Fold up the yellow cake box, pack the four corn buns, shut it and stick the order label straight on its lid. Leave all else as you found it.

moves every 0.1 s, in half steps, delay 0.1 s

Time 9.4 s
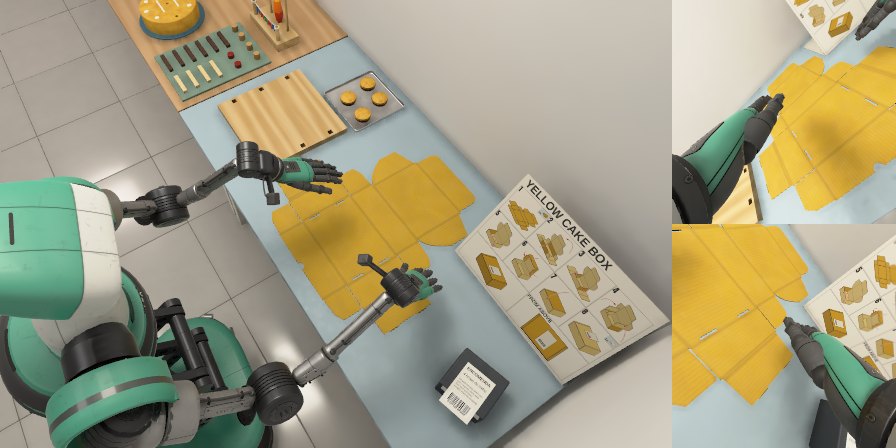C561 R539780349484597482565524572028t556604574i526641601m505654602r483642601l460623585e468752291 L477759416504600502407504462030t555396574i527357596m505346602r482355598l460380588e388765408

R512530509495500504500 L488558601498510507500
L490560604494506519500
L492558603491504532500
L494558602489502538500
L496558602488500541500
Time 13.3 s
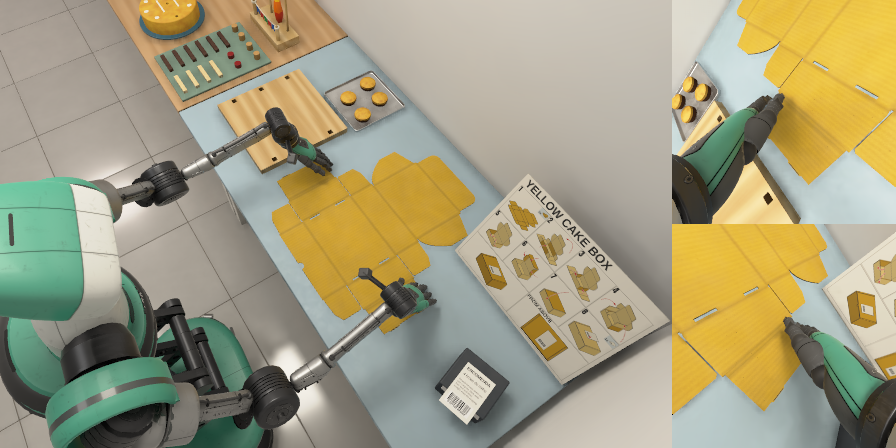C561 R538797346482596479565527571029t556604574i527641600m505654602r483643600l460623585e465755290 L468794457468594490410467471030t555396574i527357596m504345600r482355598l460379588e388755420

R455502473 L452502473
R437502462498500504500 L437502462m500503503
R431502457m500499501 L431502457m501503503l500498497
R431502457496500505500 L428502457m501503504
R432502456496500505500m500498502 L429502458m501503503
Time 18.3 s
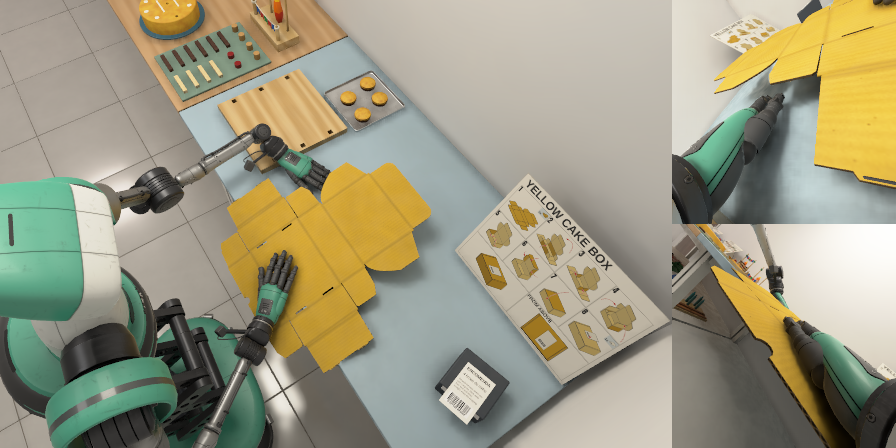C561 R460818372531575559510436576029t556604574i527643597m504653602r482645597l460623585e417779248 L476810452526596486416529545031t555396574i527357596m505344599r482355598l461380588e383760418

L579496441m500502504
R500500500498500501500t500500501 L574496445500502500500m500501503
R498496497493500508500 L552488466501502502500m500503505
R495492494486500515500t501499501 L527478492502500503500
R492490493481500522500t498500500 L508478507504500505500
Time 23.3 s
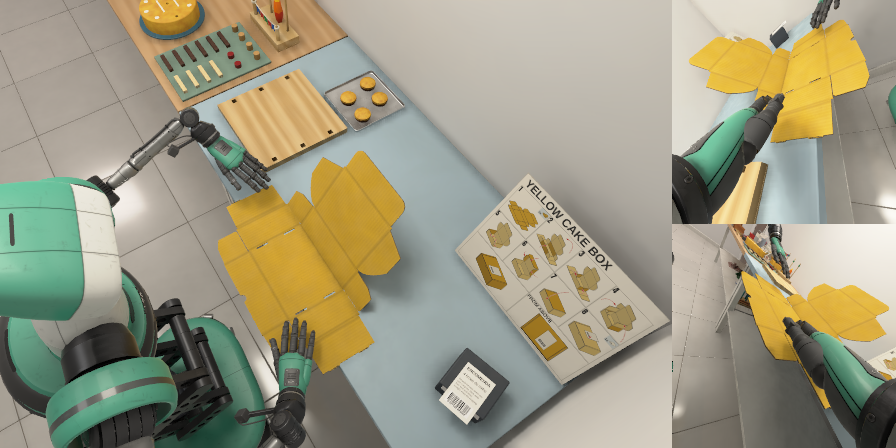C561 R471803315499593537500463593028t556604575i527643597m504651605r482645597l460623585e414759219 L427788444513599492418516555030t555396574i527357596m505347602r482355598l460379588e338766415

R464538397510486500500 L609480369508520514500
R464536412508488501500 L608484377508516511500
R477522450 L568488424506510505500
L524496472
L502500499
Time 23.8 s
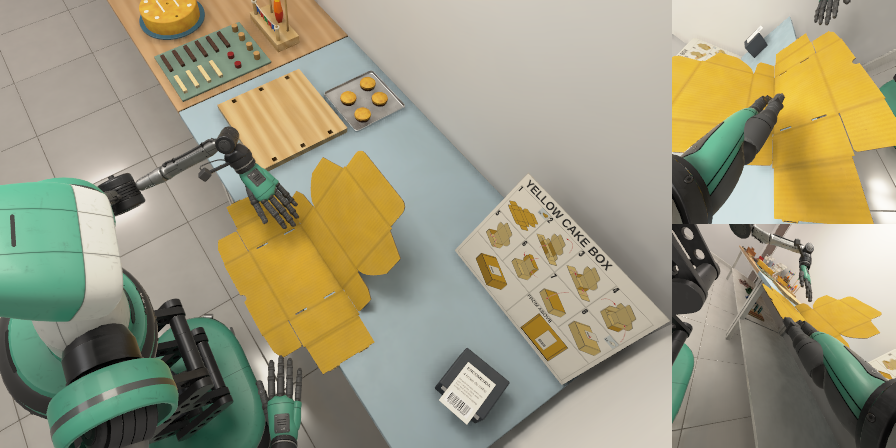C561 R465809296496590544492456589028t556604575i527643597m504651606r482645597l460623585e400755217 L448785420502600498425504566030t555396574i527357596m505347602r482355598l460379588e355767419

R497502500
hold
Ll500501500
hold
R500502500 L500500500
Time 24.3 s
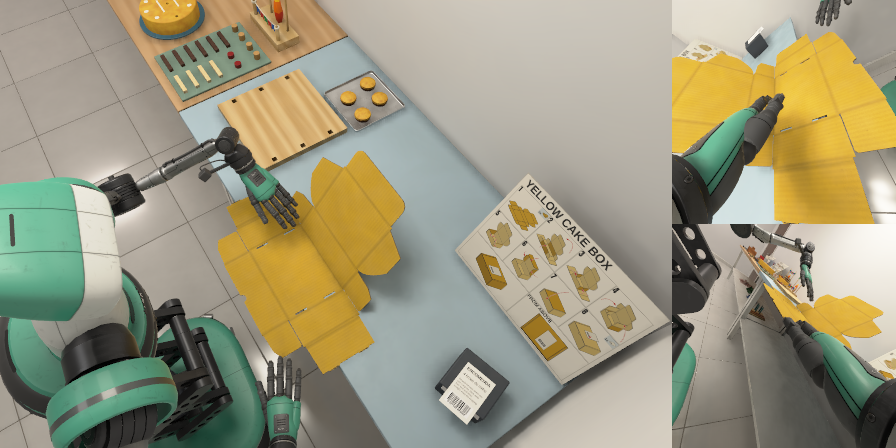C561 R464810295496590543492457590028t556604575i527643597m504651606r482645597l460623585e400755217 L448785420503600497425505566030t555396574i527357596m505347602r482355598l461380589e355767418

Ll499496495
hold
hold
Lt502500501i500501502
R500500500 L500500500t516514508i498507509m500504504r500501501
Lt522541526i496519518m500518514r501509508l501500500
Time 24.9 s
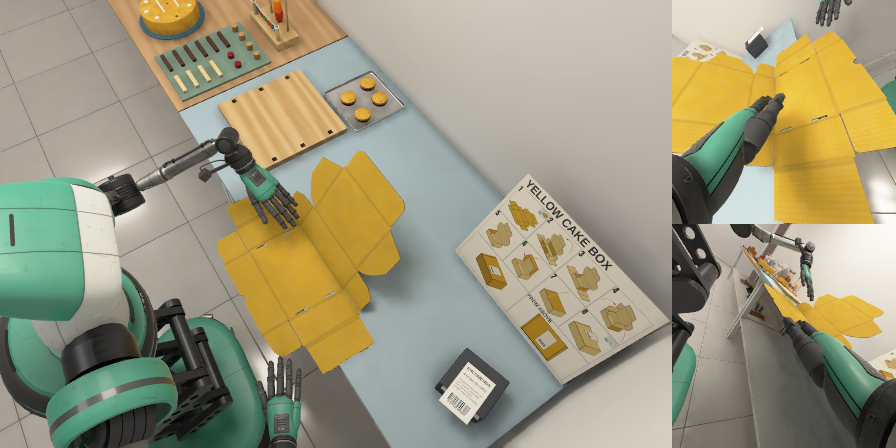C561 R464810295496590543492457590028t556604575i527643597m504651606r482645597l460623585e400755217 L448785420504600497425505566030t557397575i527357597m505347602r482355598l460380588e355767418

Lt506570541i495528522m499532519r503520516l504505505
Lt466588542i496527517m499532515r504526518l508511511
Lt445576525m500528509r504522513l509512510
Lt451546508i499510505r502515507
Lt474522497r501511504l504505504
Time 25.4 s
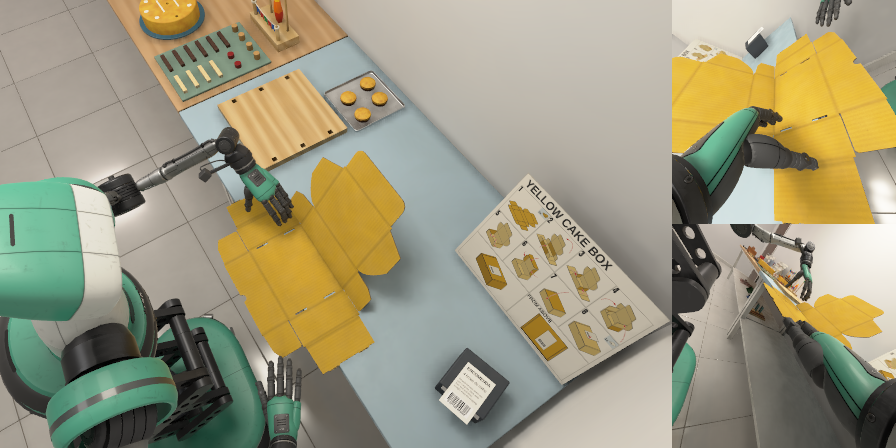C561 R464810295496590543492457590028t556604575i527643597m504651606r482645597l460623585e400755217 L448785420504600497425505566094t534498626i521390622m504389624r487384618l470392600e355767418

Lt488509497m500503500
hold
R490506497 L509500488t497493501i500504501m500505500r500506501l501502501
R467520492503502500500 L529504459501504502500t499486501i500509500m500510500r500511500l500506503
R447532489506502501500 L546508431502508503500t500484501i500510500m500513500r500512500l500509505
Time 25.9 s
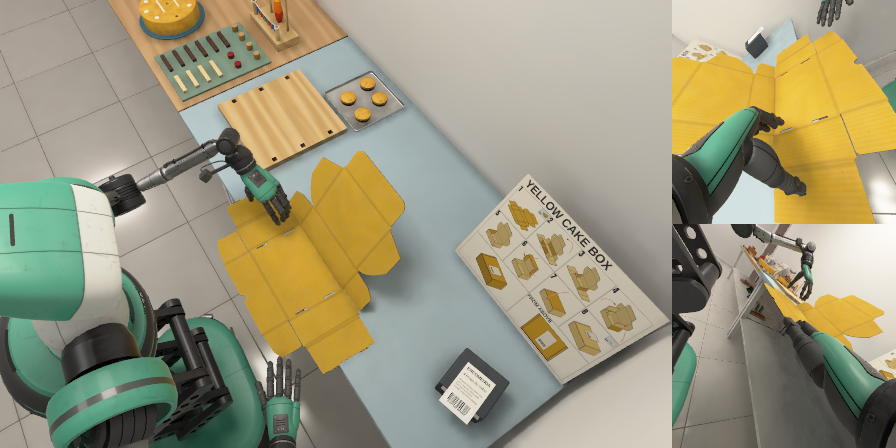C561 R463811295496590543492457590028t556604575i527643597m504651606r482645597l460623585e400755217 L449785418503600497425505566095t515508624i521399626m504396625r488396622l473399604e356767418

R441536494508502501500 L553510421502508503500t500488500i500508499m500512500r500512500l500511504
R446536501507502500500 L549512426504508502500t500494500i500509499m500511500r500511500l500504502
R453534510506502501500 L546512431504508502500t500497500i500505500m500505500r500505500l500504501e550508473
R462530519506502501500 L541514437504508502500t500498500i500501500m499500500r500504500
R470526527506502501500 L536514441502508503500t500499500i500502500m500502500
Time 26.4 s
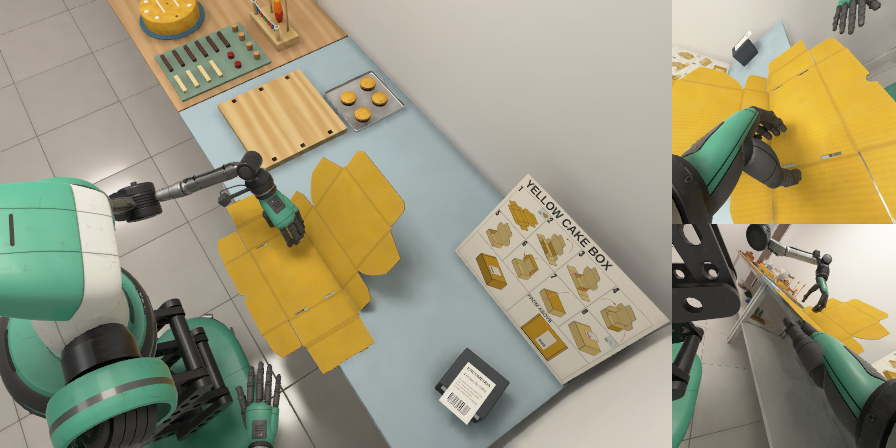C561 R450820295496588548494452587028t556604575i527643597m504651606r482645597l460623585e388755220 L461788400500600500430500571065t515493624i521413625m504412625r488412621l473411609e368769414

R476526535 L532516449504506505500
R478522544 L528514454504506502500
R477520550 L524516462503506500500
R475516556 L521518467
R482518573 L519518471500500500500
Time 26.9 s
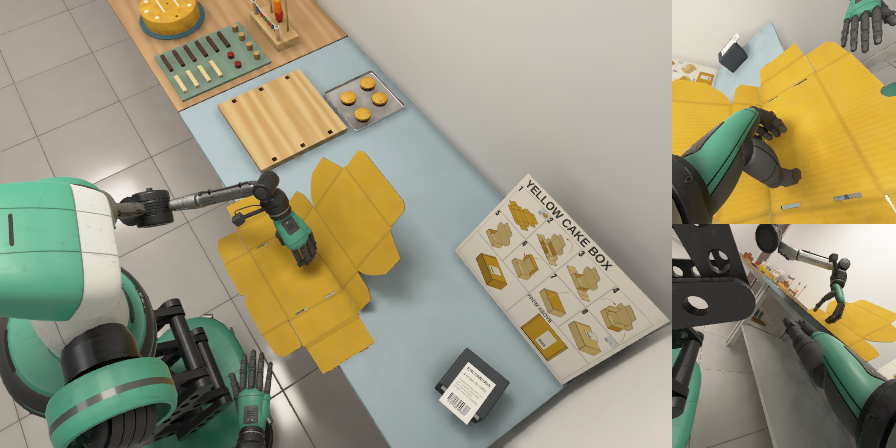C561 R443826305496587550495450586028t556604575i527643597m504651606r482645597l460623585e385759225 L469793389497600503434496575063t515492624i521415625m504414625r488414622l473412609e377769409

R501520609503500500500 L514520475
R517518630504500499500 L510520480
R519510616506500498500 L506522491
R509500576504500499500 L500520497
R497484532 L497528500
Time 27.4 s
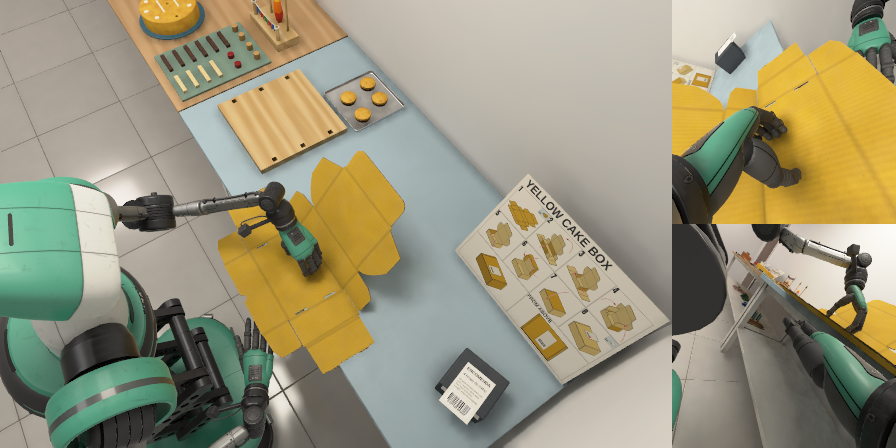C561 R444831331496585552495448585028t556604575i527643597m504651606r482645597l460623585e391770236 L472796384498600502434497575060t515492624i521416625m504417624r488414622l473412609e380770406

R492468506 L497532500i500498501m499497501
R496454495 Li500497501m499496501
R502444496 Li501496501m499494501
R506438498497502500500 Li501495501m500494502
R507434500493504500500 Li501494501m500494502
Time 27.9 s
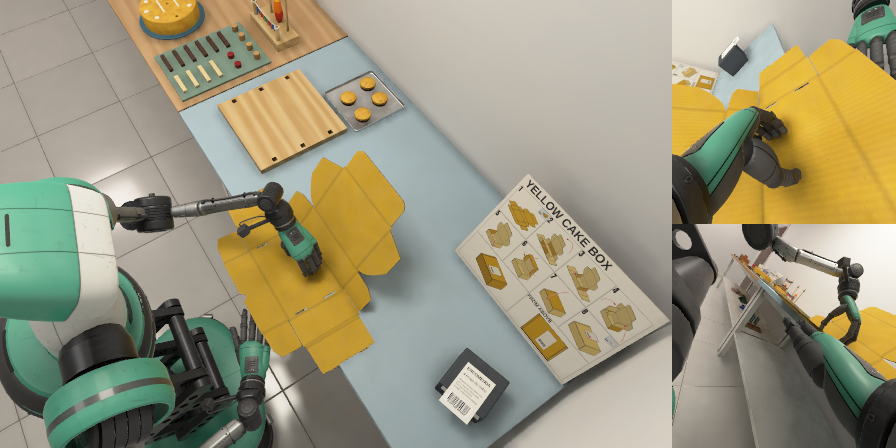C561 R442821332496585552495448585028t556604575i527643597m504651606r482644599l460623585e391769234 L472797384500600500434500575060t515492624i521418625m504417624r488414622l473412609e379771406

R508432501490508500500r500502498 Li501493501m500493502
R512432503487508500500r500502498
R524434509486508498500l500503497 Li501492501m500493502
R536438518486508498500l499504496 Lm500493502
R543444528482508499500r499502498 Li501491501m500493502
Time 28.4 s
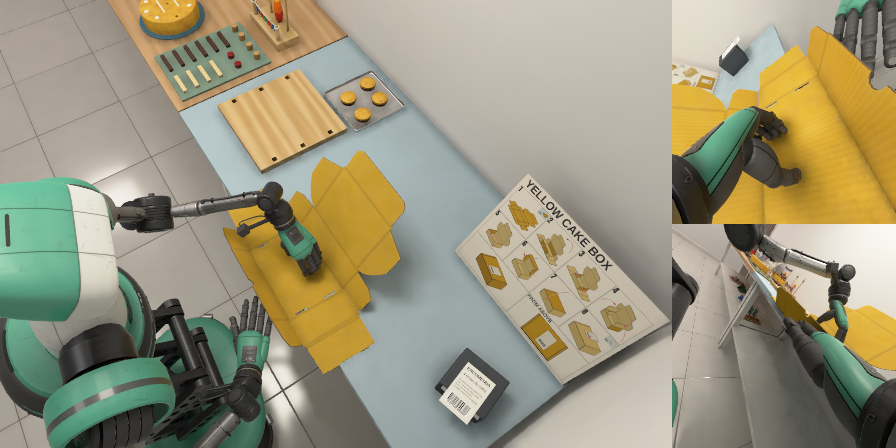C561 R445806333499591542500458591028t556604575i527643597m504651606r483644598l463618590e393766230 L472796384501600500434501575061t515492624i521417625m504416625r488414622l473412609e379771406

R547454533476508501500l496505494 Lm500493501
R548468534474508502500l496505494 L497532500
R545484531476508501500r500499501l495504494
R543496528477506502500l495504494 Li501491499
R539506526477504502500r500498502l496503495
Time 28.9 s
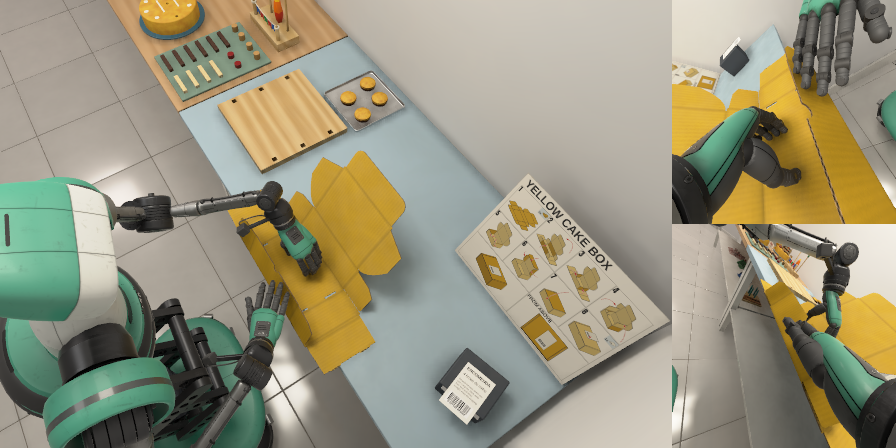C561 R455797340502597523506477597028t556604575i527643597m504651606r483645597l461623585e406775239 L472796384501600500434501575063t515492624i521416626m504413625r488414622l473412609e378771406

R536516525478502504500r499499500l499501499 Lm500496501
R530518520481502502500r498500499l502498503
R520514513r497500500 Lm500497502
R502508499497500502500r496499501 Li501490500
R477500482510500503500m497503496r492499502
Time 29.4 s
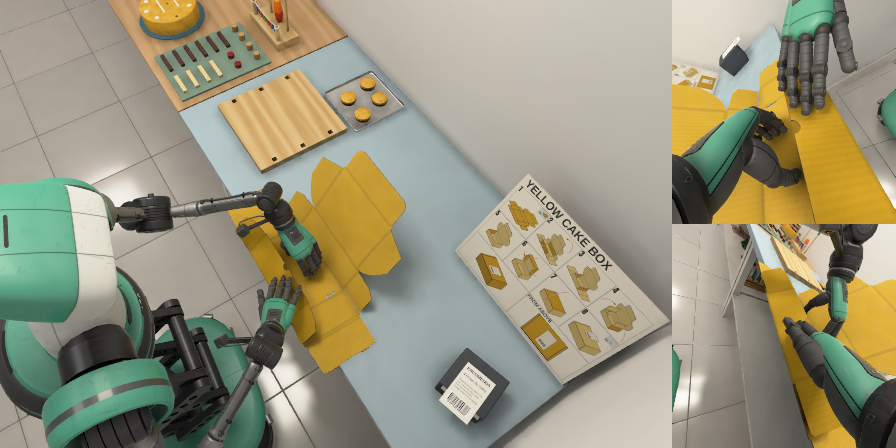C561 R460799343502599512507488599028t556604575i527643597m506651605r488646596l460623584e417778248 L472796384501600500434500575063t515492624i521416625m504413625r488414622l473412609e379771406

R458494467520498503500m497503495r494498502 Lm500498502
R448500454523496500500m499503496r493497503e417462429
R453516447520494500500e419452428 Li500489499
R461534441518494501500m501503497r497499502l500499502e431444431
R475536436514494502500r501500500e447440435 L497524500m500499502
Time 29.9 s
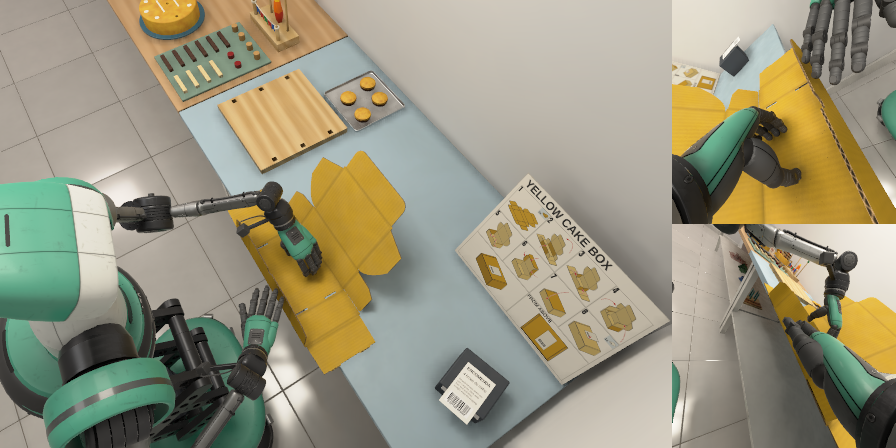C561 R450799334502596529503471596029t556604575i527643597m504651605r479644598l460624584e402771234 L472796384501600500434501575065t515492624i521411625m504413625r488414622l473412609e378771406

R492526429508498501500m501501498r503501500l500499501e459442445 L495506504t500498500m500498502
R511512417503502500500m500500499r503500499l500500499e467444452 L490492510t500490500i500507501m500501501
R525508399498504501500r502500500l500500499e469446458 L484490519t501483499i499512501m500504500
R536504388497508502500r501500500e469450468 L471490539t501481498i499514501m501507499
R541500385494512502500r501499500l500500501e469456478 L450494567t500508500i500503500m500499500
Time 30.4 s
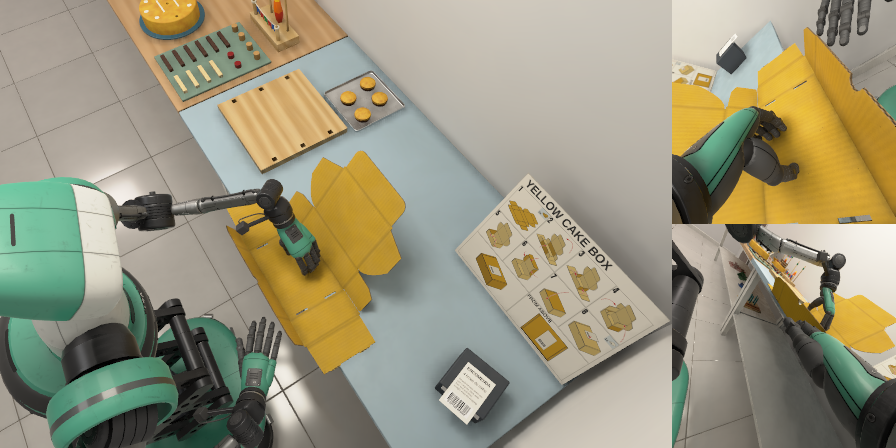C561 R451803314501594535503465594029t556604575i527643597m504653602r482642601l460623584e391757220 L470795386498600502434497575051t516481624i521414626m504416625r488414622l473412609e378771407

R542498392491516502500 L435500581m500497500
R540496403488518501500r500499500 L445506571
R545488417487520502500r499505493 L465512546
R560480433485526504500 L484520522
R573472458484530505500 L494524509
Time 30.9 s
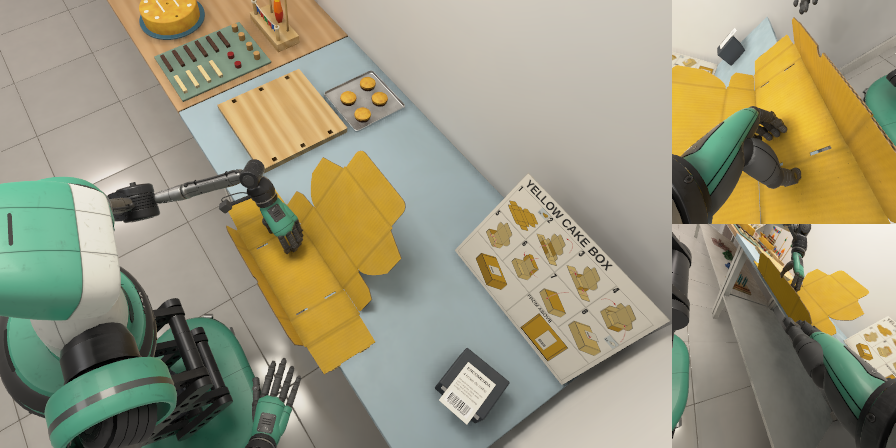C561 R462800290505596528518472594030t556604575i527643597m504653602r483640604l460623585e385749217 L458796401498600502434497575062t515492624i521415625m504414625r488414622l473412609e367769414

R579468496485532506500 L498528504
R576466535486532505500 L500530503
R567468573486530505500r500503496 L500530503
R553470581490526503500 L498530504m500500501
R531482555
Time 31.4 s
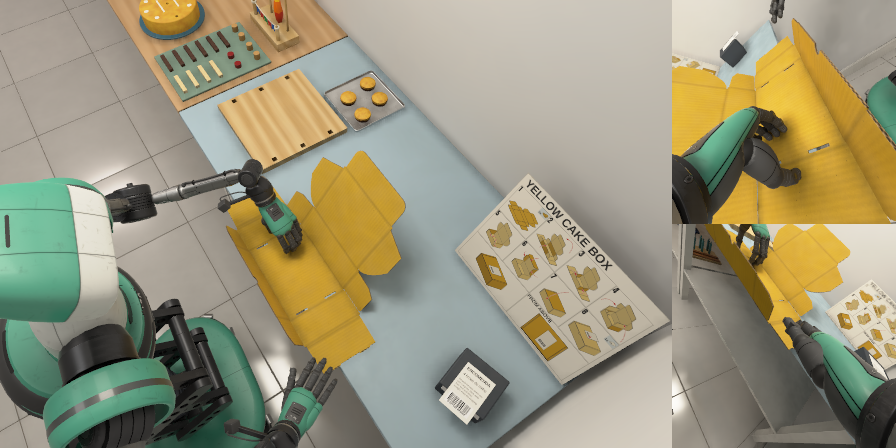C561 R480792295506599514543485589030t556604575i527643597m504653602r483642601l460623585e401750213 L458796401500600500434500575062t515492624i522415625m504415624r488414622l473412609e365770413

R511494522 Li499500501
R502500506500500500500 Lm499500502
R502500503
Rr500504495l499502498
Rt507496502i499497503m500499501
Rt521473516i497487513m500490509r500499501l500501499
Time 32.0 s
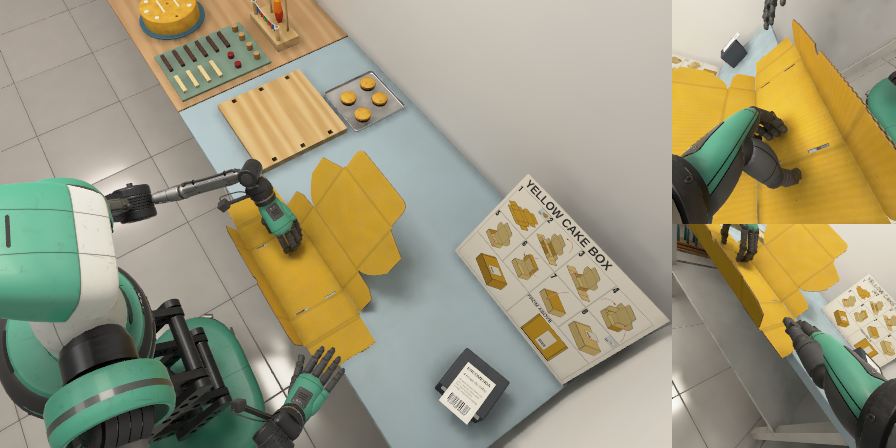C561 R482791299507599512547486587030t556604575i527643597m504653602r483642601l460623585e408752214 L458796401501600500434501575062t515492624i521415625m504415625r488414622l473412609e365770413

Rt517443535i496477520m500475518r502491509l503496505
Rt488419544i496469521m500467519r504475517l507489511
Rt443410532i497479513m500465513r504472516l509487513 Li499499501
Rt448440516i498485507l508486511 Lt499499501m499499502
Rt463468501r501489504l505491507 Li498499500
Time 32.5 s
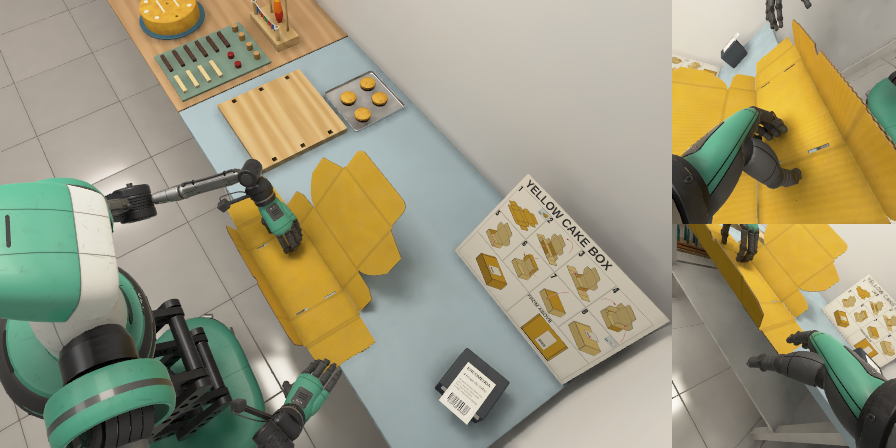C561 R482791299507599513547486587079t554521623i522612621m504618623r486619618l467614595e408752214 L458796401501600500434501575062t515492624i521415626m504415625r488414622l473412609e365770413

Rt486488497r500494501
Rt493494498
hold
Lt500500499
R502502506t499503501i500495501m500497500r500497500l501498501
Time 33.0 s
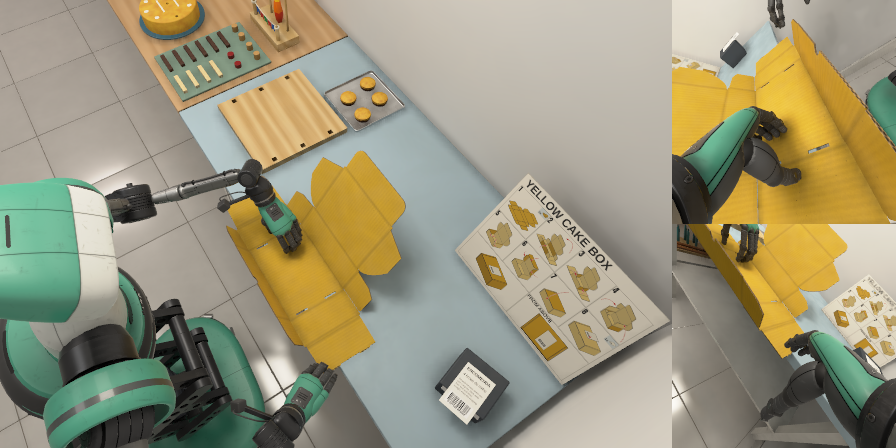C561 R482791299507599513547486587096t516488623i521606624m504607625r487607621l471605602e408753214 L458796401501600500434500575062t515492625i521415625m504415625r488414622l473412609e365770414

R493506538508496497500t500509501i500488501m500492500r500492500l501494503 Lm500499502
R482510576517490492500t500512501i500484501m500487500r500487500l501491504
R473512598522486489500t500511500i500487500m500487500r500487500 Li499498500
R470510600524484489500t500512500i500494500m500487500r500488500l500496502 Lm500498502
R466508592523486490500t500506500i500496500m500495500r500494500l500494503
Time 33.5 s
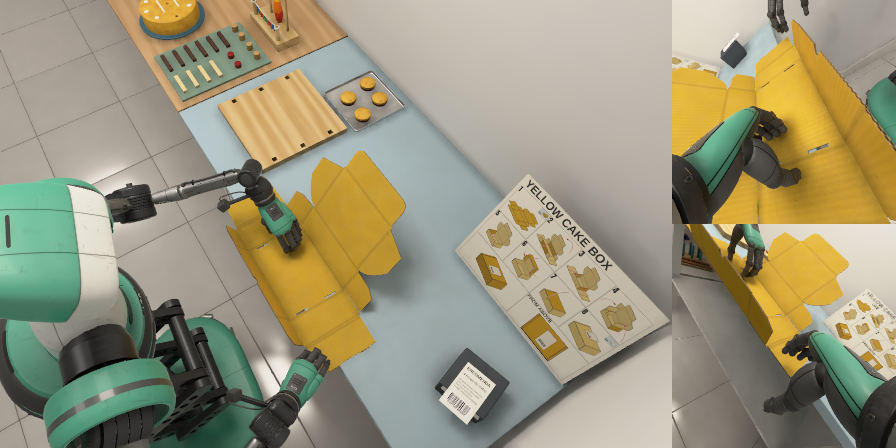C561 R479792310510597522541476588077t515500624i521589625m504594625r487594621l473596606e409756217 L458796401501600500434501576062t515492624i521415625m504415625r488414622l473412609e365770413

R466506585518488491500t500505500m500495500r500496500l500492503
R467502577512492493500t500506500i500495500m500499500
R474500569506496498500t500501500i500499500l500497501
R508498564497496502500t499500500m500499500
R550496560491496504500t500499500i500502500
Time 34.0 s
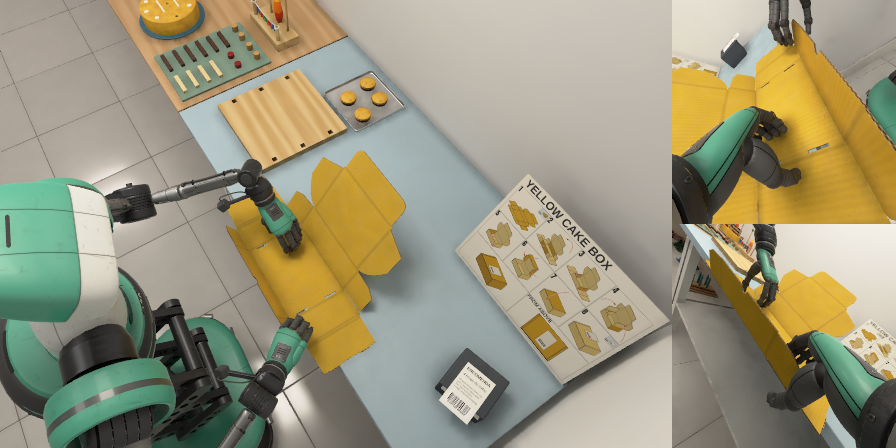C561 R470794331513593535532463587061t515509624i521584625m504587625r487586621l472588609e409765225 L458796401501600500434501575062t515492624i521415625m504414625r488414622l473412609e365770413

R570496560486494505500 L500530503
R565500561485494506500
R547502570482496506500
R529506579480500507500
R505504581479500506500
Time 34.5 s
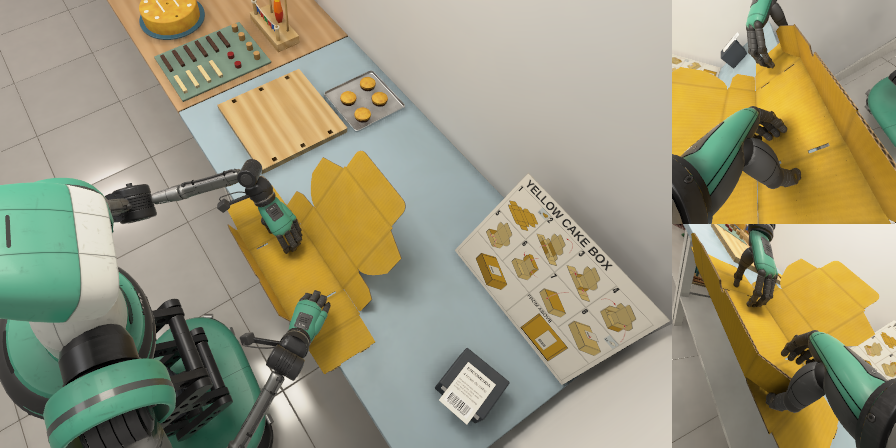C561 R482793345508597524530474592064t516507624i521585625m504586625r487586621l472588609e430773243 L458796401501600500434501575062t515492624i521415625m504415625r488414622l473412609e365770413

R485504576480500507500t499502500
R469504565482500506500
R461504554485500504500t500502500
R457504537490500503500
R454504522494500502500 Lt500500501m500498503
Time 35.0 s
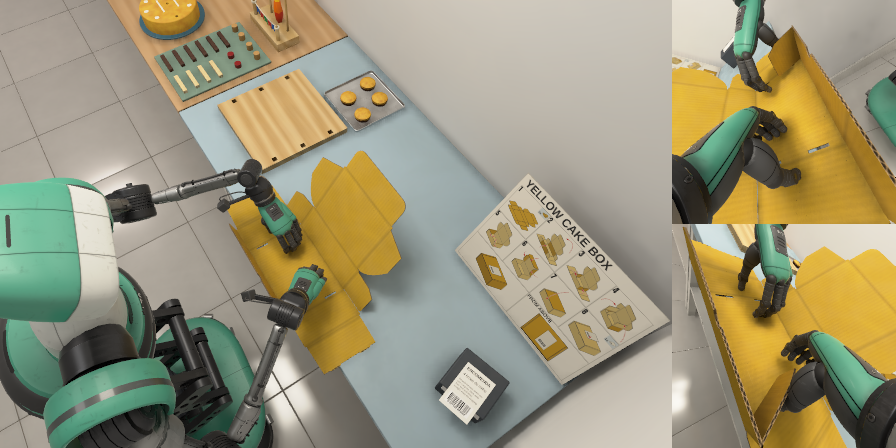C561 R477794361503600508531492595064t513507624i521586625m504586625r487586621l472588609e439777263 L458796401501600500434501575062t515492624i521415625m504415625r488414622l473412609e365770413

R457504509t502502500
R464502502
R483502500 Lm500497503
R506502501t503500500
R536502498t503499501
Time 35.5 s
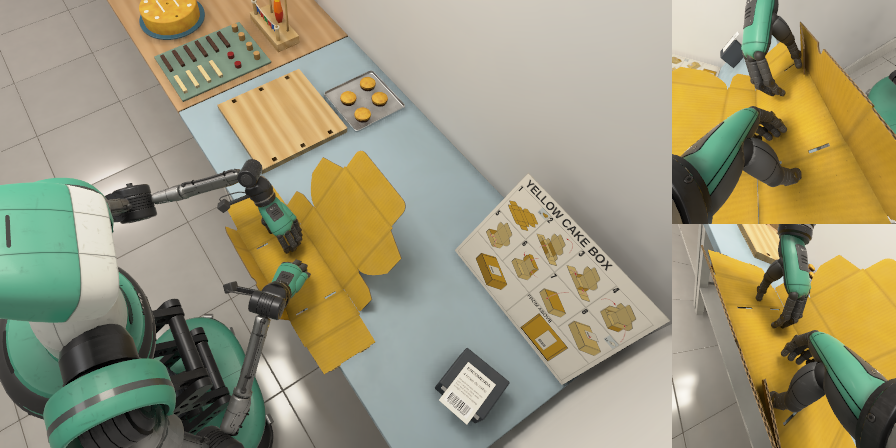C561 R467795364502600505531494595061t514510624i521586625m504586625r487586621l472588609e436778264 L458796401501600501434500575062t515492625i521414625m504415625r488414622l473412609e365770414

R558502494503500500500
R566500478504500499500e514492485 Lt500501499i500499500
R563496461508500497500t500499500 Lm499497502
R553494443509500498500t499499499
R547492433509502498500 Lm498497503
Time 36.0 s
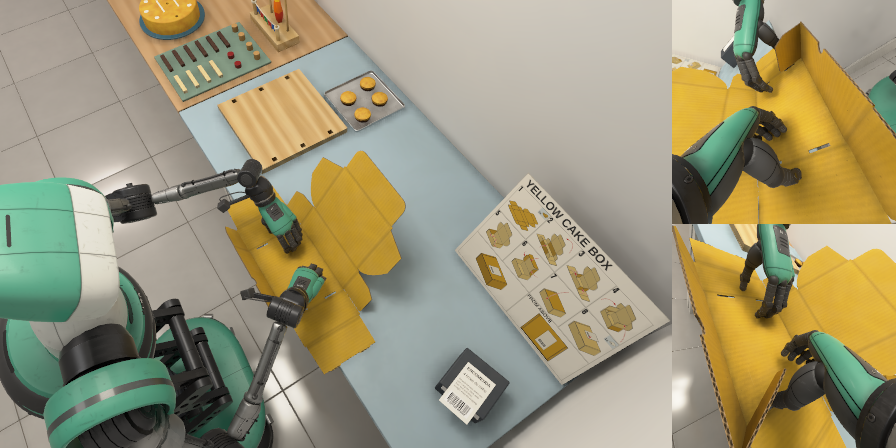C561 R479794359503600509531491595062t517509625i521586625m504586625r487586621l472588609e439776261 L458796401501600501434500575063t515492624i520414625m505415625r488414622l473412609e365770413

R548492424504502502500
R556494418501504504500t499500500
R570496420500508510500 Lt500499500i501500500
R579500426498512517500e518482477
R584500445496514521500
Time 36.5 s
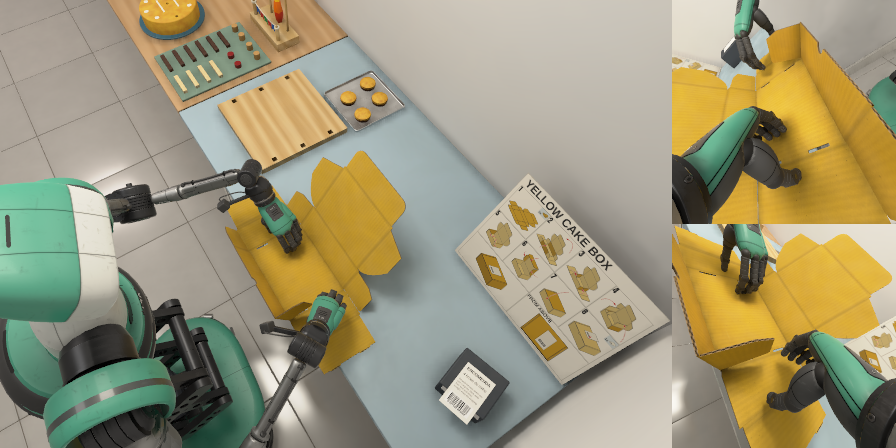C561 R492791341501599513534487593063t515508624i521586625m504586625r487586621l472588609e439771247 L458796401501600500434501575063t515492624i520414625m504415625r488414622l473412609e365770413

R582502469494516522500 Lm498496503
R582508499495518524500
R581516525495518526500
R571520539493518528500 Li501500501
R557520547494516525500
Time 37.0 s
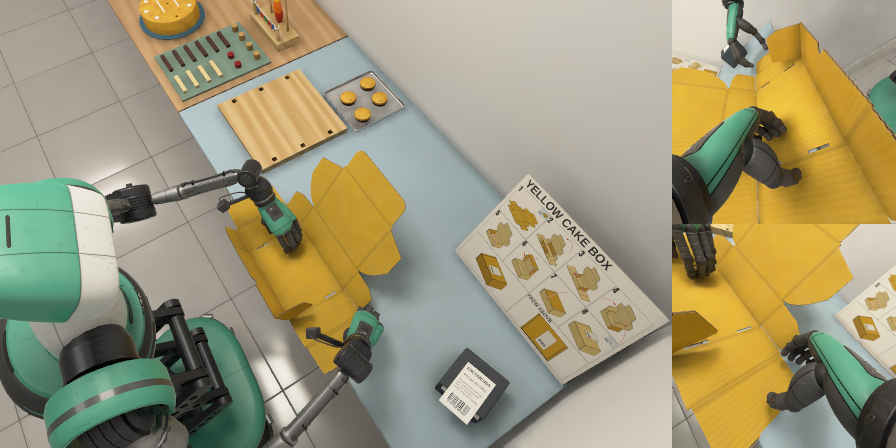C561 R512792334483598511548498588063t515508624i521586625m504586625r487586621l472588609e450768254 L458796401501600501434501575063t515492624i521414625m504415625r488414622l473412609e365770413

R531514552496514518500
R503508558498508511500 Li501501500
R476496548
R458482531498502501500 Li502501500m498495503
R446470508497502500500 Lm498495502
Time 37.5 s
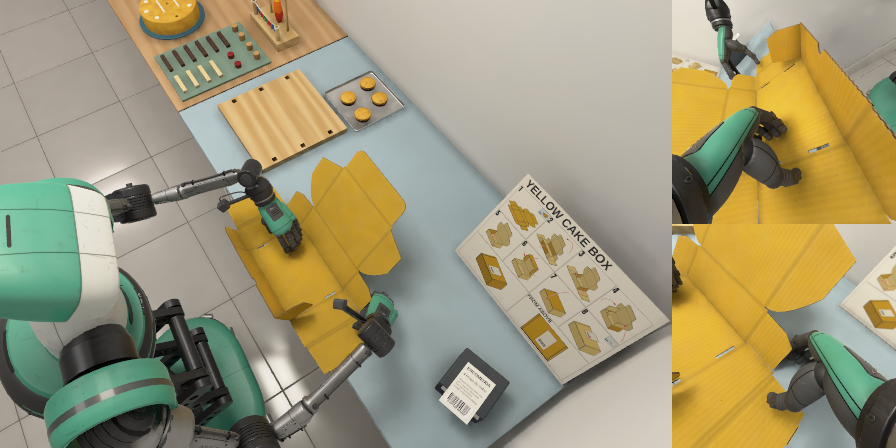C561 R516794346469595511555509583063t515508624i521586625m504586625r487586621l472588609e457765268 L458796401501600500434501575062t515492624i521414626m504415625r488414622l473412609e365770413

R441464491496500501500
R439466495493496498500 Li501501500
R440470510491494494500 Lm497495503
R442478533489494488500
R447486547488498484500i501498500 Lm497494503
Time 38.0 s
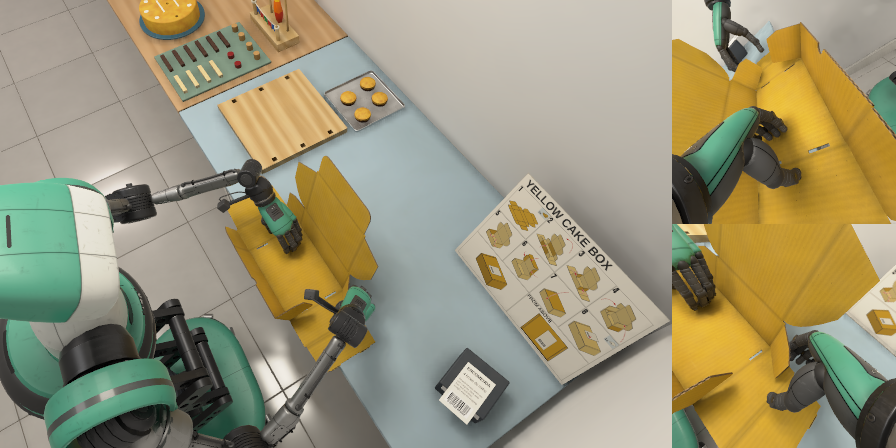C561 R501786346472596506555511583063t515508624i520587625m504586625r487586621l472588609e454768263 L458796401501600500434501575062t515492624i521414625m504415625r488414622l473412609e365770413

R459494558489504478500
R468502561489510476500 Li500501500
R479510558491514474500i501500501
R487516552492516476500i501501501
R497524547496514478500
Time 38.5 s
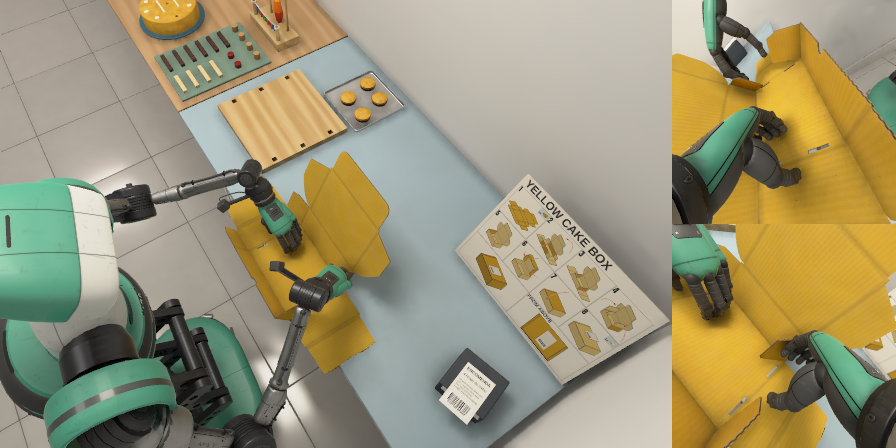C561 R492785358490599497561508579062t515508624i521584625m504586625r487586621l472588609e453769270 L458796401501600500434501575062t515492624i521414625m504415625r488414622l473412609e365770413

R504526542498510481500i501501500 Li500502500
R507522530499506486500
R506514518
R500498490500498503500i500502499 Lm498493502
R495482464501490514500
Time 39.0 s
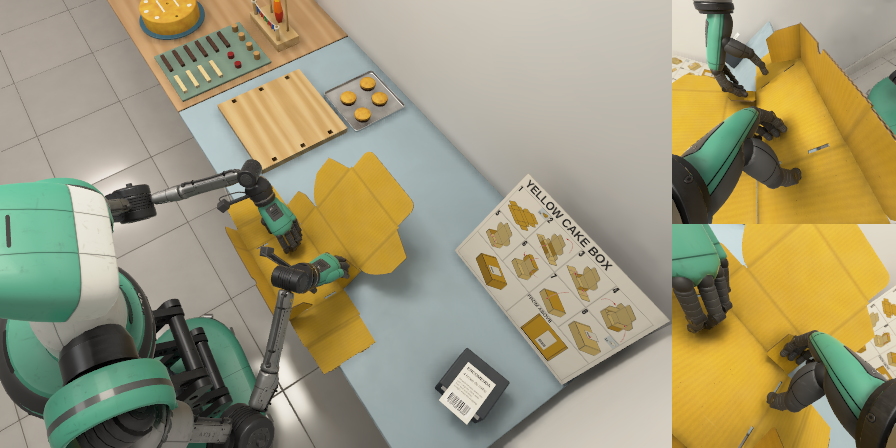C561 R492790367504600495568500573062t515508624i522584626m504586625r487586621l472588609e451770275 L458796401501600500434501575062t515492624i521414625m504415625r488414622l473412609e365770413

R503478443502486523500
R518484437506484528500 Li500503500m498493503
R536494431509482528500i499501500
R549500429511482524500i499500500
R543502418511482502500 Lt499501501
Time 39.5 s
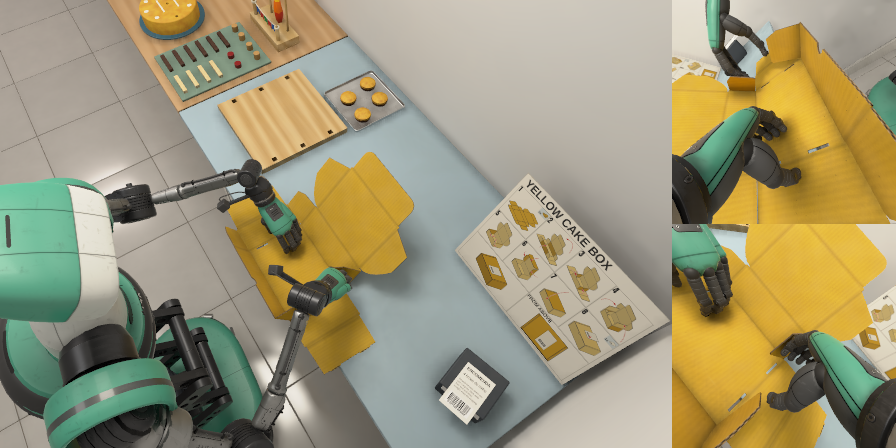C561 R493785354487599499559508581063t515508624i522586625m504586625r487586621l472588609e453769265 L458796401501600500434501575063t515492624i521414625m504414625r488414622l473412609e365770413

R528500407511484474500
R505502399514484465500e436494378
R491504397516484471500e420486380 Li500503500
R475508396516484481500e408476384 Li500503501
R462510396516484488500e396468393
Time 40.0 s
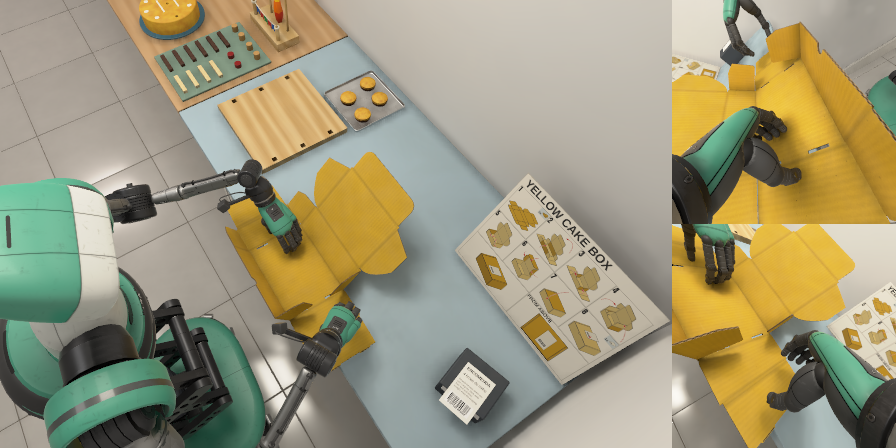C561 R498785331502600510545491589063t515508624i521586625m504586625r487586621l472588609e443766240 L458796401501600501434500575062t515492625i521414625m504415625r488414622l473412609e365770414

R447514395517482492500e376470410
R435514396517482492500e359476435
R449512425511488494500e391484464 Lt499501499
R478508467 Li500503500
Lm499492503
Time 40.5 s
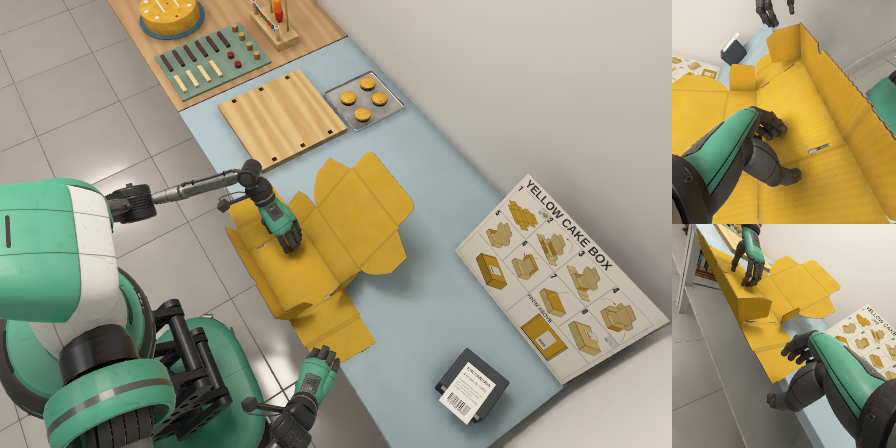C561 R486786307509596525530474592063t515508624i521586625m504586625r487586621l472588609e413760220 L458796401501600500434500575063t515492625i521414626m504415625r488414622l473412609e365770414

Lt501500500
Lt501499500
hold
hold
R504502505
R505502506
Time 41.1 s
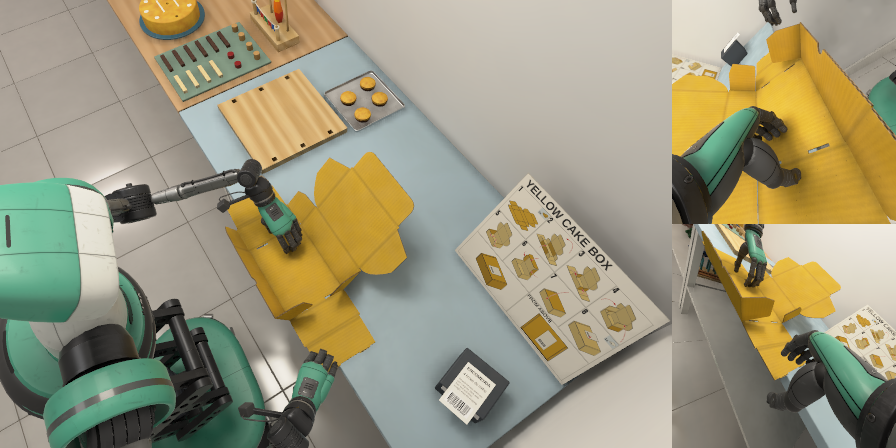C561 R485786306508597525530474592063t515508624i521586625m504586625r487586621l472588609e412760220 L458796401501600500434501575062t515492624i521414626m504415625r488414622l473412609e365770413

R505502506 Li500504499
hold
R502502503 Lm498491502
Li500498500
Li500497501
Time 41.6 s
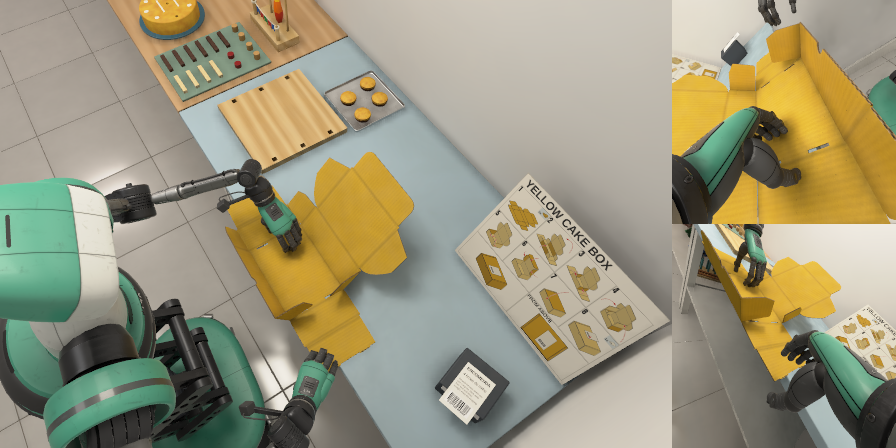C561 R485786307508597525530474592063t515508624i521586625m504586625r487586621l472588609e413760220 L458796402501600501434501575061t515492624i521418625m504414625r488414622l473412609e365770413

Re492520519 Li500496501
Re483538538
Re480546550 Li500495500m498493503
R505502504e485538544
Re492522526 Li500494500
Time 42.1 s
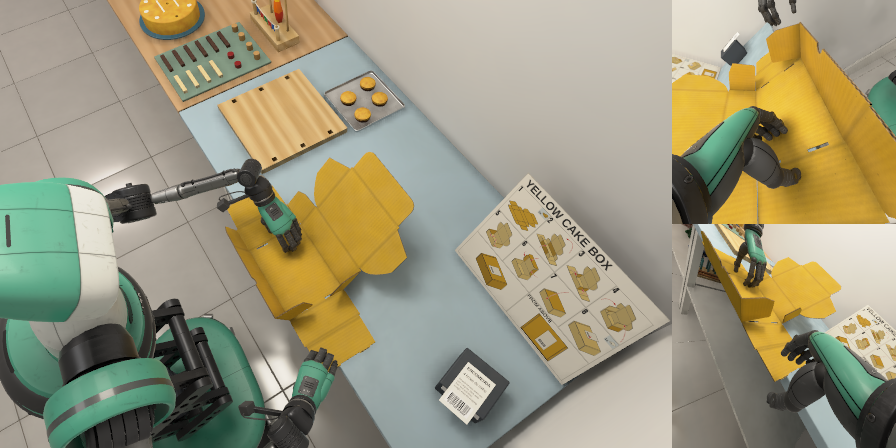C561 R485786307508597525530474592063t515508624i521586625m504586625r487586621l472588609e410766226 L458796402501600500434500575061t515492624i521417625m504413625r488414622l473412609e365770414

Lm498494503
hold
hold
R464526482512510496500t500497500i500502500m500502500r500502500l500502499 Lm498494503
R430550463524520492500t500492500i500508500m500508500r500508500l500507498 Li499499500
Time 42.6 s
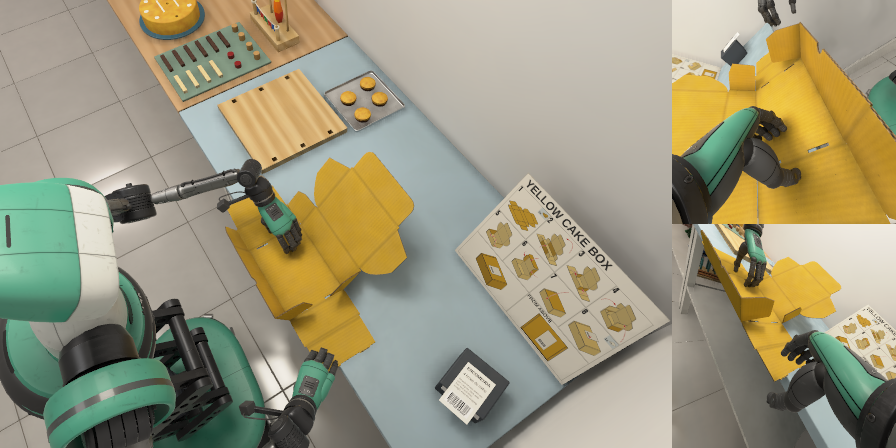C561 R485787307509596525530473592063t515508624i521586625m504586625r487586621l472588609e409768229 L458796402501600500434501575063t515492624i521413625m504414625r488414622l473412609e365770414

R425570459530526487500t500487500i500513500m500513500r500513500l500511496e309474548
R453578477529524486500t500484499i500513500m500516500r500516500l500512495e364472549
R479598496529520486500t500487499i500509500m500513500r500510500l500510495e425480531
R492608506529516486500r500506500e470496520 Li500501500m499494503
R497598512528512484500i500504499r500503500e486516535
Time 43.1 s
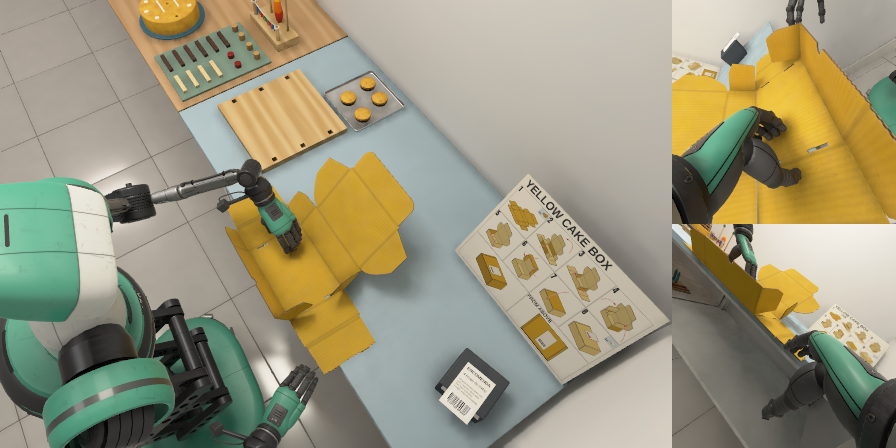C561 R472806301525585546541447574096t515489623i521603625m504605625r487604622l472603603e375763237 L458796402501600500434501575064t515492624i520412625m504414625r488414622l473412609e365770413

R503574518525512484500e494526549 Li500502501
R516540521516508488500e512520526
R529516526e534514489
R548502531e556514468 Li500503500m499494503
R557498533498498501500
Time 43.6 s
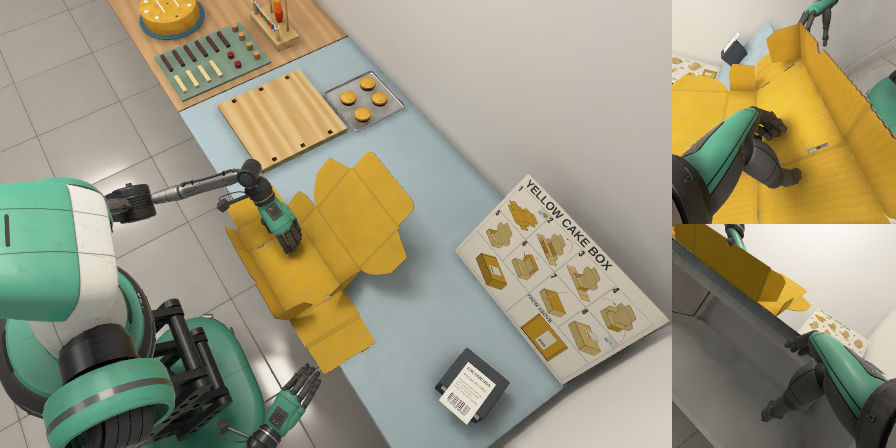C561 R476818305537574556540433562096t515488623i521606624m504606625r487607622l472605602e376767242 L458796402501600500434501575064t515492624i521412626m504414625r488414622l473412609e365770413

R547478523500492500500
R525460506500484500500e540500473 Li500503500
R513446498498476501500
R512440499497472502500m499501500
R514434502495470504500 Li501504500
